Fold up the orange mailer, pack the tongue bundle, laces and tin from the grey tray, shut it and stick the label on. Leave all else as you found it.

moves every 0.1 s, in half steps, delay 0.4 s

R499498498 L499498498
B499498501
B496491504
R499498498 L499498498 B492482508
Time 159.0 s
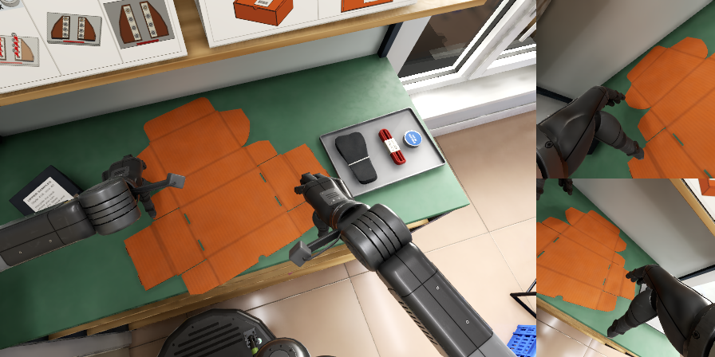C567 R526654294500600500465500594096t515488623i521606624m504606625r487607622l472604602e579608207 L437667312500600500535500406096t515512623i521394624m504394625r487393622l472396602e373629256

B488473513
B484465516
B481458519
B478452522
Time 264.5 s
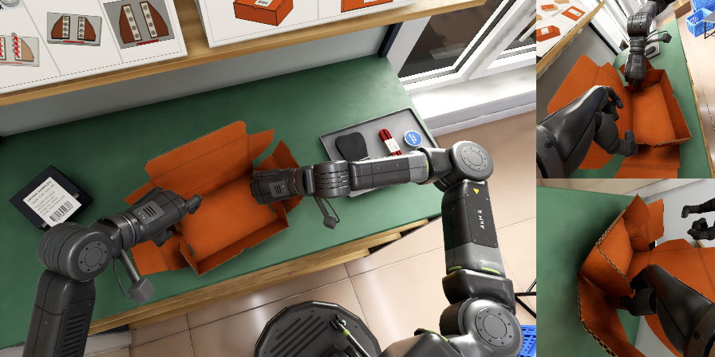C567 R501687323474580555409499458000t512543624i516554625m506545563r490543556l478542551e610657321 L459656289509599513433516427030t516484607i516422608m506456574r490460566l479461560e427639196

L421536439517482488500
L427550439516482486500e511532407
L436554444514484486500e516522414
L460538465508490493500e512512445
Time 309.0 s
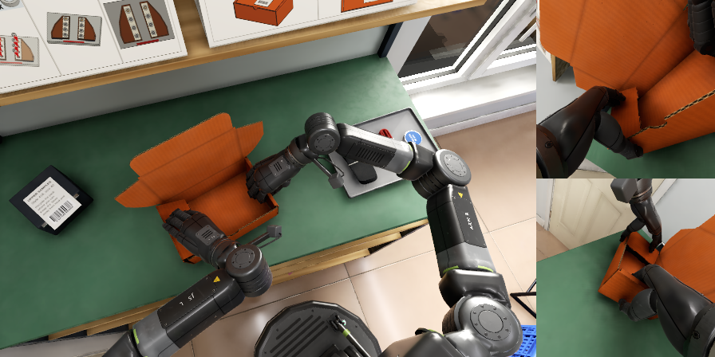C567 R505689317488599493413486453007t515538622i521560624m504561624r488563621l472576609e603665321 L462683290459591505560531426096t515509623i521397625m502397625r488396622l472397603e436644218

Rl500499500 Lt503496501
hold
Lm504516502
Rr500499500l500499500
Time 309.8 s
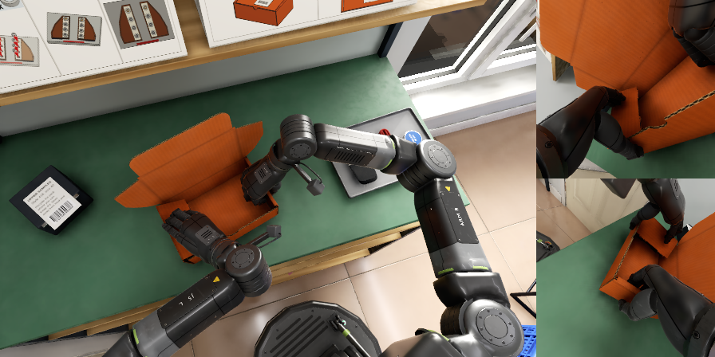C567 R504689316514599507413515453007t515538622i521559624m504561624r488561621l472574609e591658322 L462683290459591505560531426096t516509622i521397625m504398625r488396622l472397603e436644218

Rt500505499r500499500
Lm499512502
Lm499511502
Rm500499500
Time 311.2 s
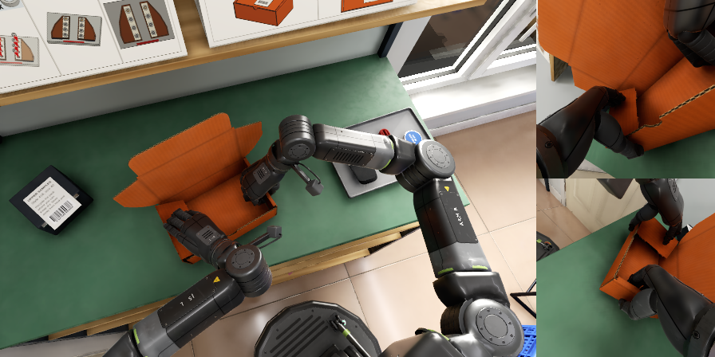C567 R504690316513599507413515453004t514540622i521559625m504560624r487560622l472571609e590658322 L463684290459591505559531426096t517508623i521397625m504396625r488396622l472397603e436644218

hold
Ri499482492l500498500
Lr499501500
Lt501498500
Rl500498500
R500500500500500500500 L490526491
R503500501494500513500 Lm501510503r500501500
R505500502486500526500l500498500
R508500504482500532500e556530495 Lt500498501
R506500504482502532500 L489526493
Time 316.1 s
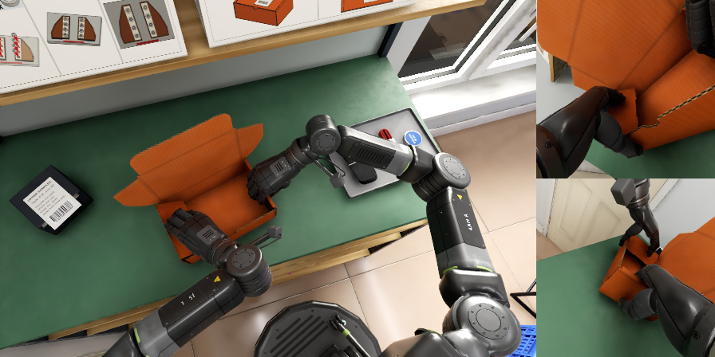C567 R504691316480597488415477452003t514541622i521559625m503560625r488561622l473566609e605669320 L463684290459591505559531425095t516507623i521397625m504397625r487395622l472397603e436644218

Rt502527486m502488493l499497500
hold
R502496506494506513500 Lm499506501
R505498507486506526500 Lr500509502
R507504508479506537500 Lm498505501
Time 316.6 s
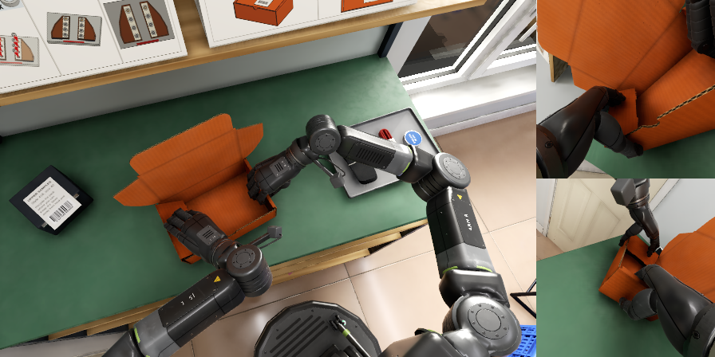C567 R504691316480597488415477452003t514541622i521559625m503560625r488561622l473566609e605669320 L463684290459591505559531425095t516507623i521397625m504397625r487395622l472397603e436644218

R510506509478506540500i499482492m499490495l501496500
R510506511482506534500 Lr499510502
R510514511t506534482m499494497l501497500 Lm497504501r498510502
R510518511
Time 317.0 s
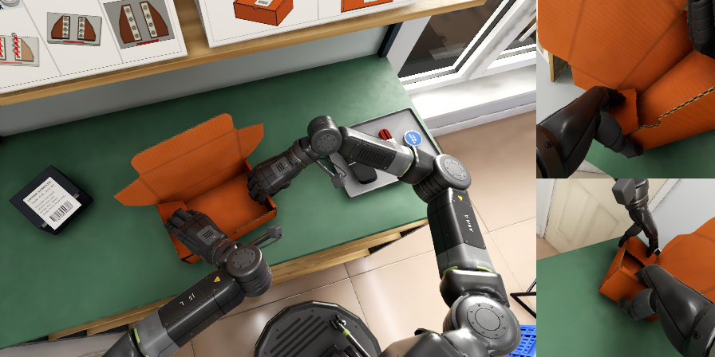C567 R504691316475596486417471453003t514540622i521558625m505559624r488560622l472567609e606671319 L463684290459591505559531425095t516507623i521397625m505398626r488395621l472397603e436644218

Lt499499500m496504501
Rl501497500 Lr497511503
hold
Lm495504501
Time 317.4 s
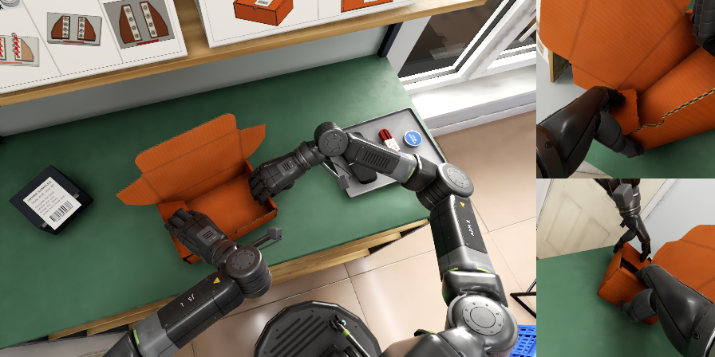C567 R503692316463591480421458456006t514536623i521557623m504556623r488558621l472569609e610676317 L463684290459591506558531425095t517507623i521397625m506397626r489395621l472397603e436644218

Lr497512503
Rt506534483l501497500 Lt499501501
Lt499503501r497513503
Rt505529487i499485496m501495498r500497499l501498500
R510520511t504522492i499489498m500498499r500498499l500498500
R510522511t503516495i500492499m500499500l500499500 Lr497514504
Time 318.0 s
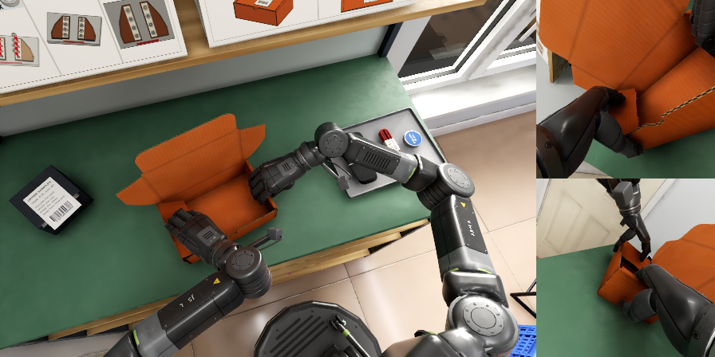C567 R503692316463591481420458456005t514537623i521558623m504557624r488558621l472571609e610676317 L463684290459591506558531424095t516507623i521397625m505397625r488394621l472397603e436644218

R510526511t502512497i500492499m500500499r500499500 Lm496504500
R508532510491500512500t502510497i500491498m500499499e517522489
R508536510492500507500t502508498i500490498m500499499r500498499l500499500 Lr497515503
R508538510493500505500t502507499i500490498m500499500
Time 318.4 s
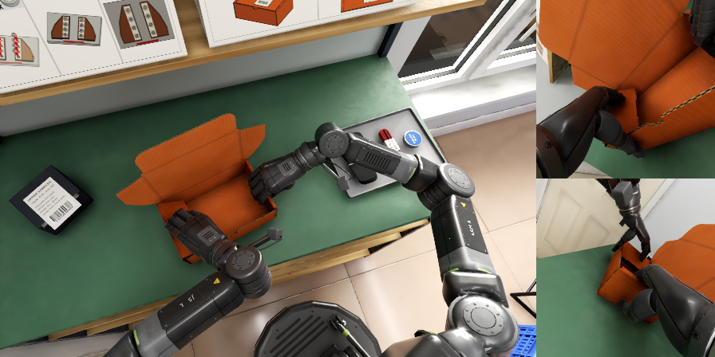C567 R503692316463591481420458457007t514536623i520560624m504557624r488559621l472572609e611676316 L463684290459591506558530424096t515511623i521397625m504397625r488394621l472397603e436644218

R508540510495502504500t501506499 Lm497503501r497516503
R507542508t501505499i499490498r500499499
R507542508493500505500t501505499i499491498
Lm498503502r498517503
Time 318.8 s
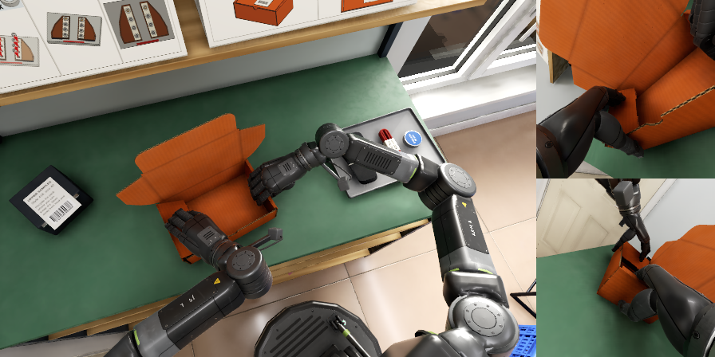C567 R504692316462590481421457457011t514536623i521565626m504560625r488561622l472573609e611675317 L463684290459591506558531424096t515510624i521397625m503397625r488394622l472397603e436645218

Rm500499500r500499500l501498501
Rt501504500
Rt501505499l500498500 Lm499502501
R507538508t501511497i499487498m500498499l500499500 Lr498517502
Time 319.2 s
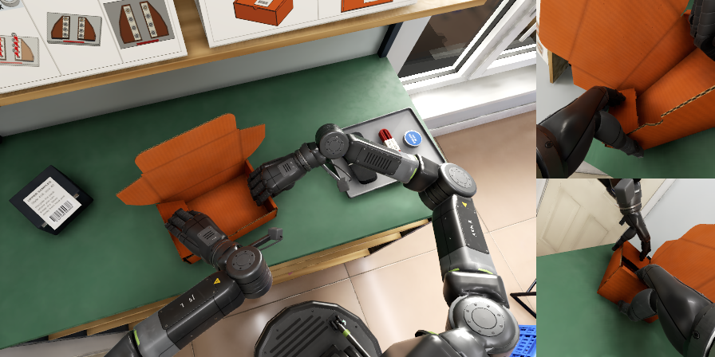C567 R503693316462591482420458457012t515535623i521566626m504560625r488562621l472574609e611675317 L463684290459591506558530424096t515510624i521397625m503397625r487394622l472397603e436644218

R509534507t502519493i499483496m500496498r500497499l500498500
hold
Lr497517502
R507534508493500505500 Lm499501501
Lm499500502r497517503
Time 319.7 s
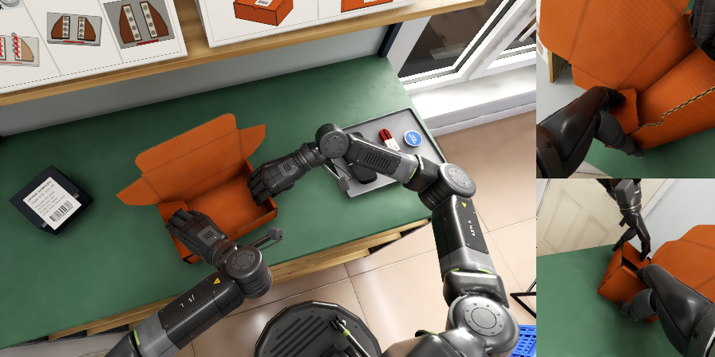C567 R503693316461590481421457457013t515535624i521567626m504560625r488562622l472576609e611676317 L463684290459591506558530424096t515510624i521397625m503397625r488395621l472397603e436645218

hold
Lr497517503
Lm499500501
hold
R502536506 Lm500499501
R499536503
R499538503494500502500
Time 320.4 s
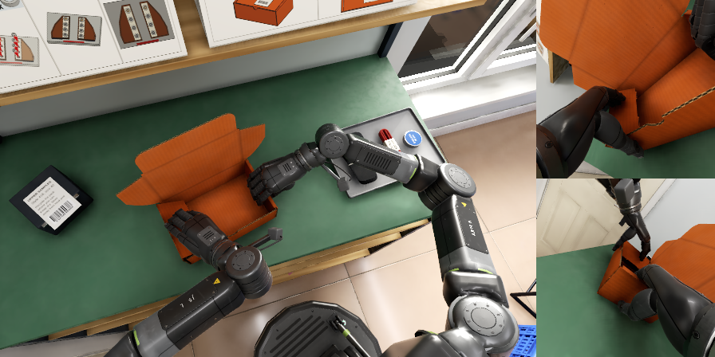C567 R503693316462591481420458457011t514535624i521564625m504559625r487561622l472577609e611676317 L463684290459591506558530424096t515510624i521397625m504397626r488396621l472397603e436644218

R499540504496500501500 Lm499499500
R499544504497500499500
R499544504497500497500
R499544503 Lm499500500r497517503
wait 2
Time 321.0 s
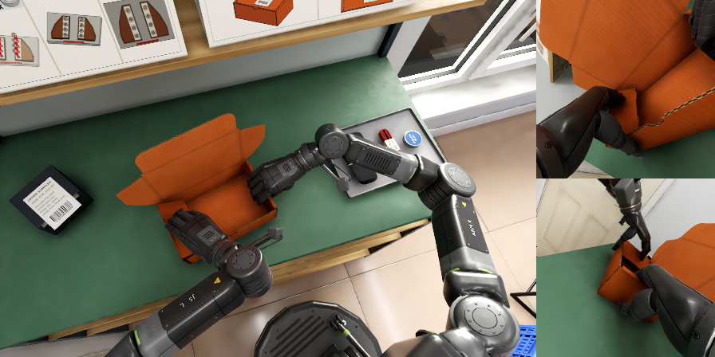C567 R503693316462591482420458457010t514535624i521562625m504559624r488561621l472576609e611675317 L463684290459591505558530424096t515510624i521397625m504396626r488396621l472397603e436644218

R499544504494498502500t503522491i500487496m500496498l500498500
R499542504492498503500t505533484i499480493m500492497r500496499l500497500
Rt505535482i499479492m501492496
Rr500495498l501497500 Lm500501499
Rl501496500 Lr498517504
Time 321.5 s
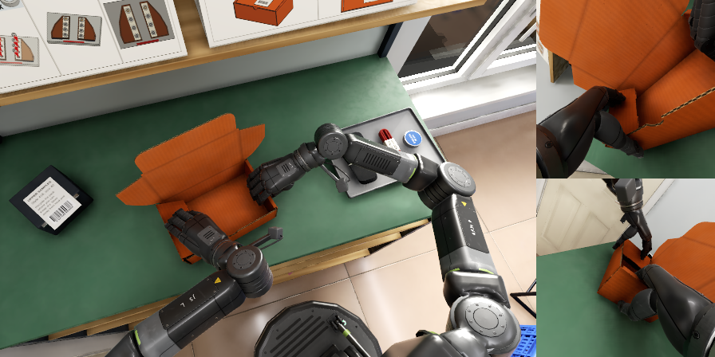C567 R503693316464592483419460457009t514535623i521561625m504559624r488561621l472576609e610675317 L463684290459591505558530425096t515510624i521397625m504396626r487396621l472397603e436645218

hold
hold
Lm500502501
hold
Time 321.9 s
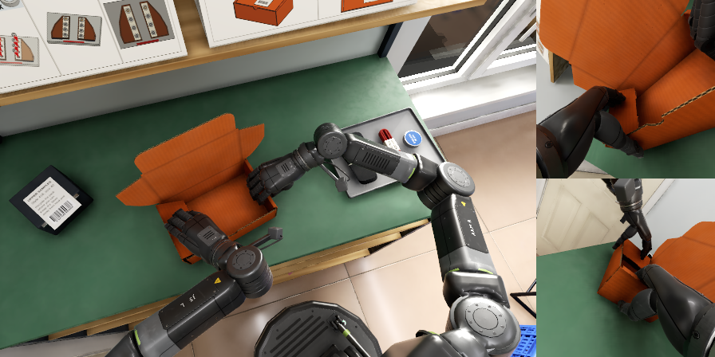C567 R503693316464592483419460457007t514536623i521558624m505558624r487560621l472575609e610675317 L463684290459591505558530425096t515510624i521397625m504396625r487396621l472397603e436645218

hold
R501536502493498509500 Lr499516503
R503528503490500512500 Lm500503501r499516502
R503524503488500513500
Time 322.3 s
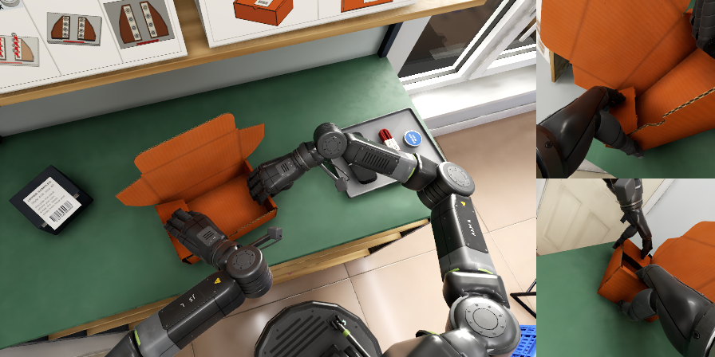C567 R503693316465592483419461457007t514536623i522558624m505558624r487560621l473574609e609675317 L463684290459591505559531425096t515510624i521397625m504395625r487396622l472397603e436644218

R503520503488498515500
R504518505 Lt500499500m500503502
hold
hold
R506512504488500515500 Lr499514502
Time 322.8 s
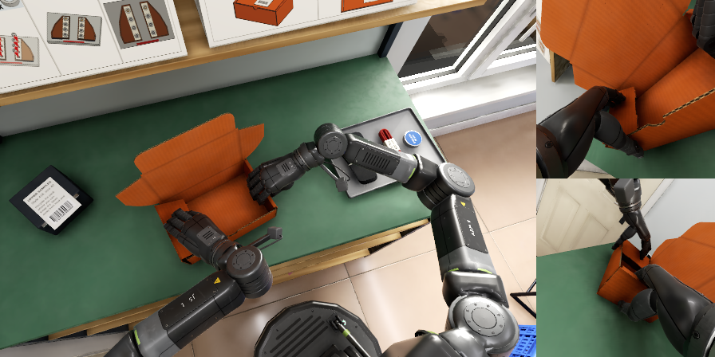C567 R503693316463591482420459457008t514535624i522558623m505558624r487560621l473574609e610675317 L463684290459591505559531425096t515510624i521397625m504396625r487396622l472397603e436644218

R506508504 Lm500502502
R506508504489498517500 Lt500501500r500514502
Lr500513502
hold
hold
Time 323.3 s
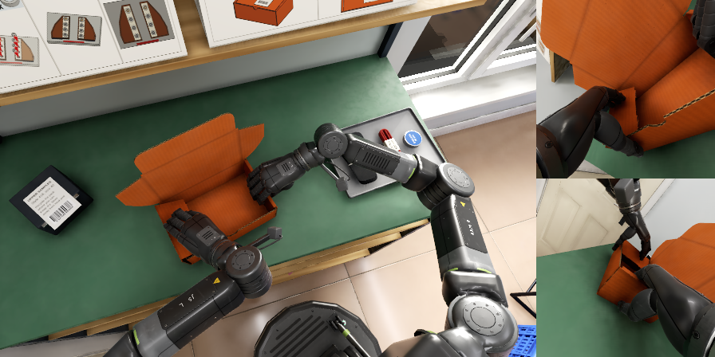C567 R503693316462591481420458458008t514535624i522557623m505557624r487559621l473574609e611676317 L463684290459591506558531425096t515509624i521397625m504396625r487397622l472397603e436644218

Lt500498501r499512502
R506506504
R506502504487498517500 Lr499511502
R506500504 Lt500497501
R506500504490500519500 Lt500496501r500511502
Lm499501502r500510502
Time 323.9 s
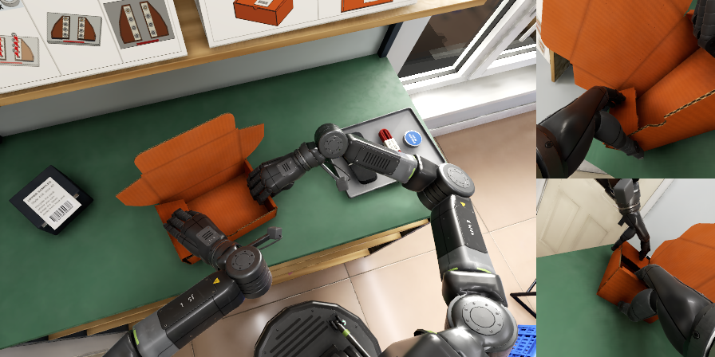C567 R503693316462590481420457458008t514534624i522557623m505557624r487559621l473573609e611676317 L463683290459591506559531425096t515512623i521397625m504396625r487397622l472397603e436644218

hold
R506500504489498517500
Lt501499500r500509502
Rt506535484i498485495m500495498r501497499 Lt501500500
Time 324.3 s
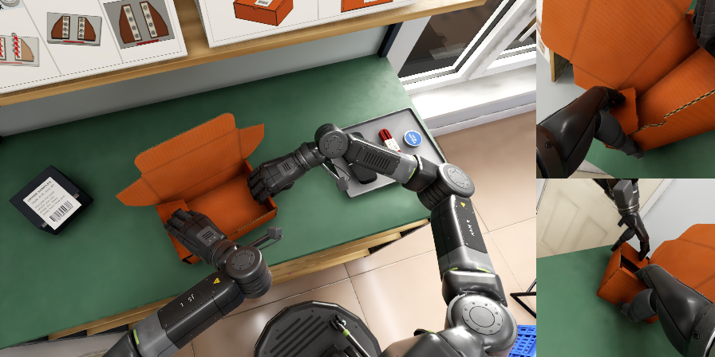C567 R503692316461590480421456458008t514534624i522557623m505556623r487559621l473573609e611676316 L463683290459591506559531425096t515510624i521397625m504396625r487397622l472397603e436644218

R506508504t504528489i499489497m499497499r501498500
R504516505t504523491i499491498m499499499r500499500 Lt500501500r500508502
R503522503t503520493i500492498m500499499r500499500l500498501 Lt500501500
R501526504t503518494i499492498m500499499
R501532502t503516496i499492499m500499500l500498500 Lt500501500
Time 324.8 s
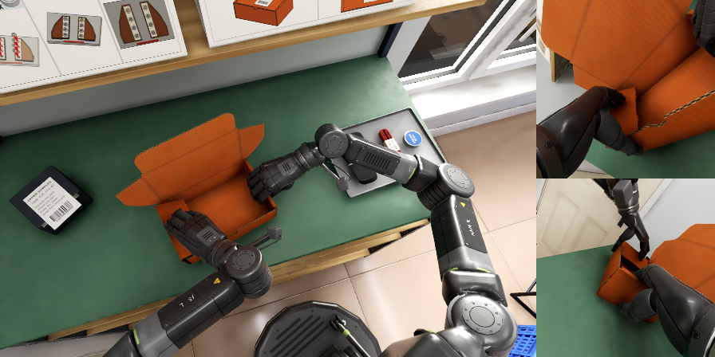C567 R503692316461590480421456458008t514534624i521557623m505556623r487559621l473573609e611676316 L463683290459591506559531425096t515508624i521397625m504396625r487397622l472397603e436644218

R498536501491498510500t502515496l500499500 Lr500508501
R498540501492500507500t502514497i500492499m500499500
R496542499r500498499l500498500 Lm498503501
Rt502513497l501498500
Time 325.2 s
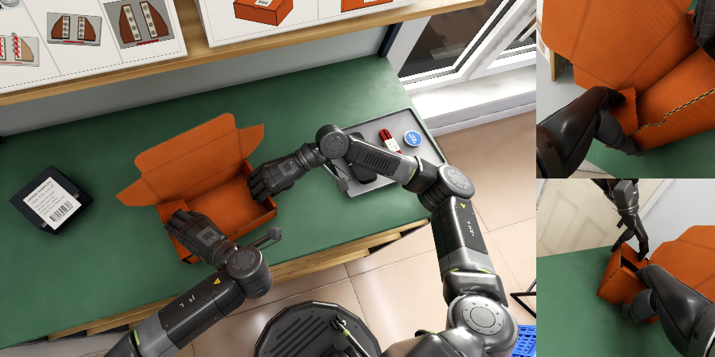C567 R503693316459589480422454458012t514532624i521561624m504558624r487560622l472575609e611677316 L463684290459591506559531425096t515509624i521397625m504395625r487397622l472397603e436644218

Lm499504501r500507502
R497542499r500499500 Lr500507502
Rt502513497 Lm499505501
hold
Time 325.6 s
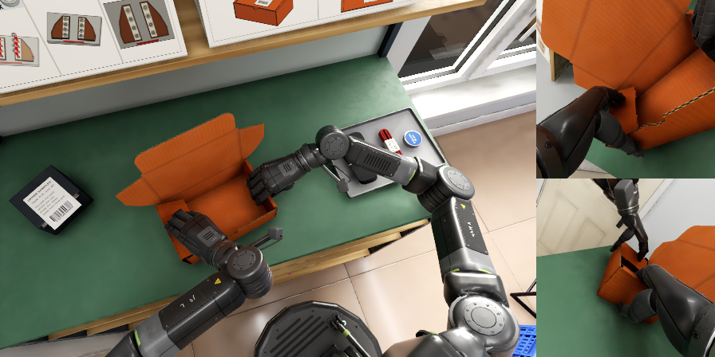C567 R503693316458589480422454458015t514531624i521564626m504559625r487560622l472576609e611678316 L463684289459591506559531425096t515510624i521397625m504395625r487397622l472397603e436645218

R497544499493498505500i500490498 Lm499506501
R495546498
R495548498 Lm499507502
R495548498493498505500 Lm499508502
Lr501507502
Lm499509502
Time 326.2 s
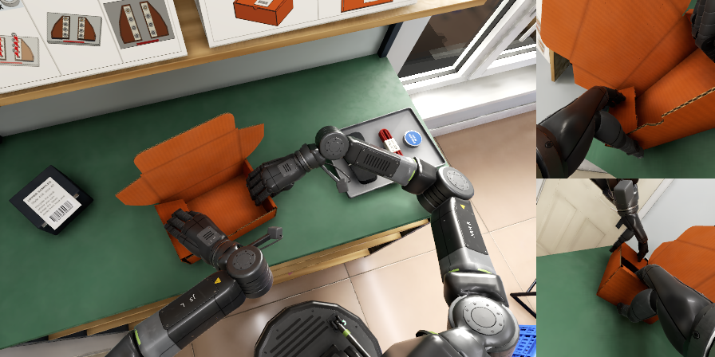C567 R502693316458588480422453459015t514531624i521564626m504559625r487561622l472575609e611678316 L463684290459591505559531425096t515510624i521397625m504394625r487396622l472397603e436645218

hold
Lm499510502
hold
Lm500511501
R497550497492498503500
R496552495494498502500
Lm499511501
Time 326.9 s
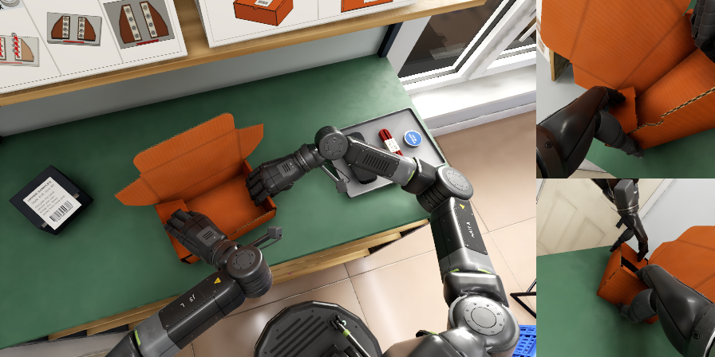C567 R502693316458588480422453459015t514531624i522564626m504559625r487561622l472575609e610678316 L463684289459591505559531426096t515510624i521397625m504394625r487396622l472397603e436645218

hold
R497552497 Lm499511502
Lm499511502
hold
R497552497 Lm499511502
hold
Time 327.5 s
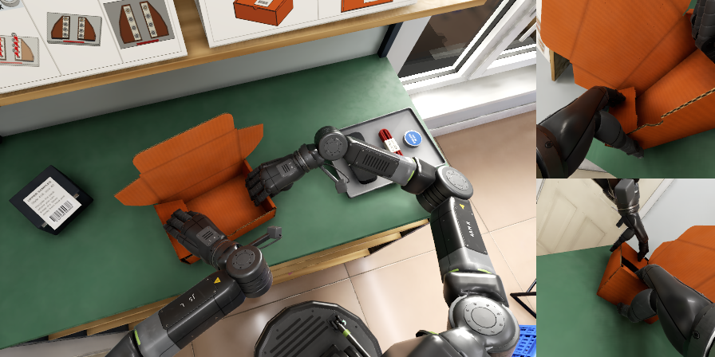C567 R502693316458589481422454458015t514531624i522564626m504559625r487561622l472575609e610678316 L463684289459591505559531426096t515510624i521397625m504395625r487396622l472397603e436645218

R499542498494498500500e506514492 Lm499512501
R502524499495498498500e506502498
R502508499500498494500
R500496500503498486500 Lr500506501
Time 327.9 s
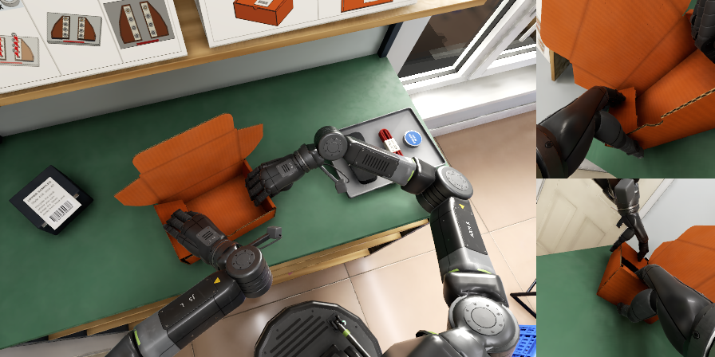C567 R502693316458589480422454458015t514531624i522564626m504559625r487561622l472575609e610678316 L463684289459591505559531426096t515510624i521397625m504396625r487396622l472397603e436645218

R497486499508498480500t501506499i499497500m500499500l500499500
R497480497511500477500t500498500i500504501m500499500r500499500l500501500 Lm500510502
R494472496515500476500t500496500i500506501m500501500r500501500l500502500 Lt501498501
R494466496514500474500r500501500l500501500 Lr500505501
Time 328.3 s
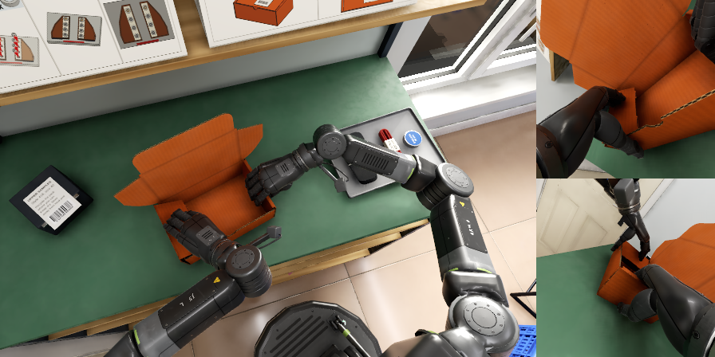C567 R502693316463591481420458457013t514532624i522561626m504559625r487561622l473575609e610675317 L462684290459591505559531426096t515511623i521397625m504397625r488396622l472397603e436645218

R492460496513500476500t500498500l500499500 Lt501497501
R493458498510500480500l500497500 Lm502510502r499504501
R496468499508500487500l500496500 Lt501497501m502509502
R497484499m500498499l500495500
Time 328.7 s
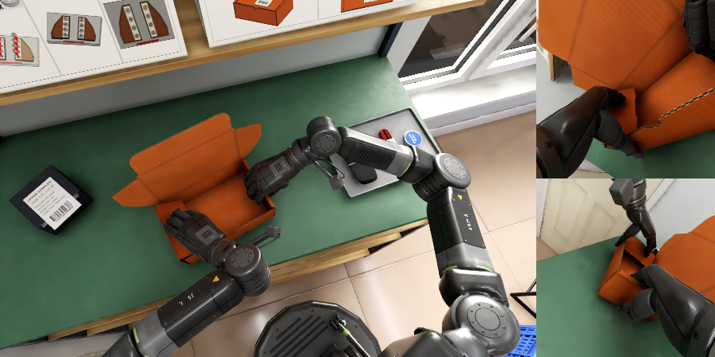C567 R502690316479597489414476454013t514533624i521562626m504560625r487561622l472575609e604668320 L462684290459591505559530425096t514512623i521397625m503397625r488397622l472397603e436644218

R499498498501500497500l500495500 Lt502497501
Rm500496498r500499499l500495500 Lm502509503r499504501
hold
Rm500495498 Lr499504502
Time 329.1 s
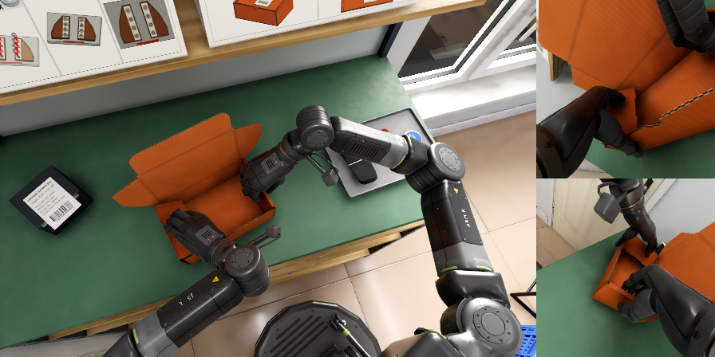C567 R502682316493600496412492453017t514531624i521564626m504562626r487562622l472573609e597660322 L462684290460591505559530425096t514511623i521397625m503397625r488397622l472397603e436644218

R498500501m501495498r500499500
Rm501494498
R501508496 Lm500507501
R504518488501500497500m500494497r500498500 Lr498503501
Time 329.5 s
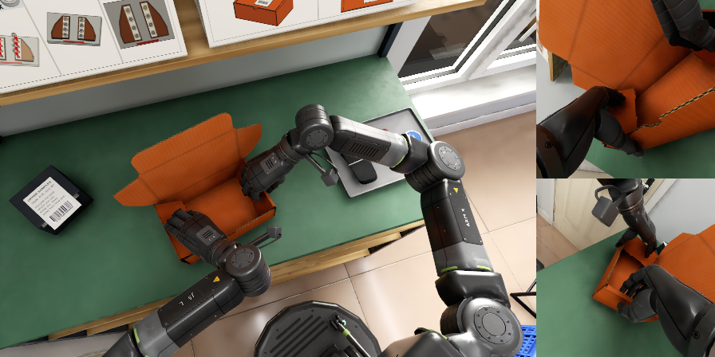C567 R502681316494600497412493453017t514531624i521564626m504562626r487562622l472567609e597659322 L463684290460591505559530425096t515509624i521397625m505397626r488396621l472397603e436644218

R507524483502500495500m500494497r500499500 Lt501499500
R508526480502500495500e515500499
R506522487e513500500 Lm500506501
Rm500496499r500501500 Lt500501500
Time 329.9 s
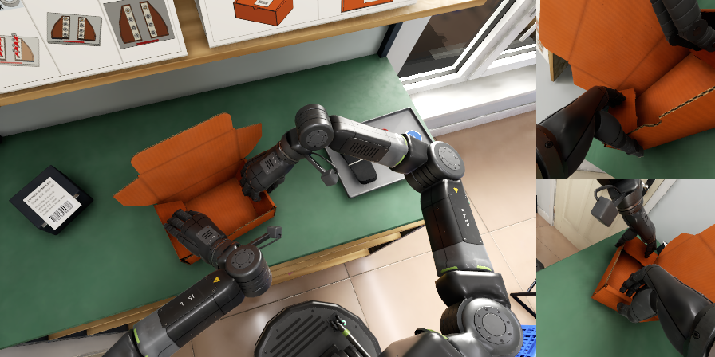C567 R502681315494600497412493453017t514531624i521564626m504561625r487562622l472566609e597660322 L463684290459591505559530425096t515509624i521397625m505397626r488396622l472397603e436644218

R499506498499500498500m500497500 Lt499502499r498503501
Rt501500500i500496499m500500501r500498500 Lm500506500
Rt501504500i500492499m500503501r500494500l500495500 Lt499501500
Rm500503501 Lm500505500
